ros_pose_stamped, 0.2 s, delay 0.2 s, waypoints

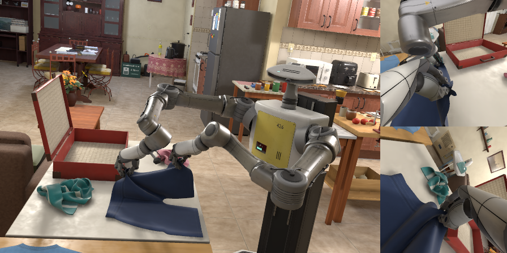R 700 -240 117, -15 -38 -91, 90 -44 4, 1, tips 18 45 132, 25 61 135, 7 63 135, -11 57 131. L 523 -120 191, -24 -44 -87, -88 48 0, 0, tips 18 -47 133, 27 -60 136, 7 -59 136, -12 -52 132. Base. Camera 1338 996 762, -58 -76 -29, -81 57 11
right_pose: {position: {x: 0.6996, y: -0.2404, z: 0.1168}, orientation: {x: 0.831, y: 0.515, z: -0.166, w: 0.126}}
right_gripper: {position: 0.0008}
right_thumb: {thumb_x: 0.0178, thumb_y: 0.0451, thumb_z: 0.1324}
right_index: {index_x: 0.0251, index_y: 0.0615, index_z: 0.1348}
right_middle: {middle_x: 0.0066, middle_y: 0.0628, middle_z: 0.1353}
right_ring: {ring_x: -0.0111, ring_y: 0.0573, ring_z: 0.1315}
left_pose: {position: {x: 0.5229, y: -0.1198, z: 0.1914}, orientation: {x: 0.491, y: -0.831, z: 0.134, w: 0.222}}
left_gripper: {position: 0.0000}
left_thumb: {thumb_x: 0.0180, thumb_y: -0.0469, thumb_z: 0.1333}
left_index: {index_x: 0.0266, index_y: -0.0605, index_z: 0.1364}
left_middle: {middle_x: 0.0071, middle_y: -0.0593, middle_z: 0.1361}
left_ring: {ring_x: -0.0116, ring_y: -0.0521, ring_z: 0.1317}
base: {forward: 0.0000, left: 0.0000, turn_left: 0.000}

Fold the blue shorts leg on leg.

right_pose: {position: {x: 0.7007, y: -0.2388, z: 0.1128}, orientation: {x: 0.829, y: 0.519, z: -0.166, w: 0.126}}
right_gripper: {position: 0.0000}
right_thumb: {thumb_x: 0.0188, thumb_y: 0.0601, thumb_z: 0.1263}
right_index: {index_x: 0.0231, index_y: 0.0526, index_z: 0.1318}
right_middle: {middle_x: 0.0061, middle_y: 0.0572, middle_z: 0.1330}
right_ring: {ring_x: -0.0111, ring_y: 0.0579, ring_z: 0.1314}
left_pose: {position: {x: 0.5225, y: -0.1171, z: 0.1854}, orientation: {x: 0.491, y: -0.831, z: 0.133, w: 0.222}}
left_thumb: {thumb_x: 0.0190, thumb_y: -0.0628, thumb_z: 0.1261}
left_index: {index_x: 0.0230, index_y: -0.0475, index_z: 0.1314}
left_middle: {middle_x: 0.0063, middle_y: -0.0516, middle_z: 0.1323}
left_ring: {ring_x: -0.0116, ring_y: -0.0523, ring_z: 0.1315}
